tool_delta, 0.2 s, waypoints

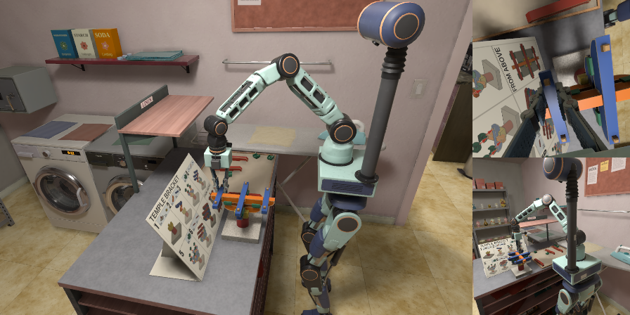R -82 676 913, 1 100 -1, 98 -1 -19, 19. Base. Camera 844, -2 50 87, 100 3 0

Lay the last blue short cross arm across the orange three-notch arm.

R500498499500500500491 B500500500
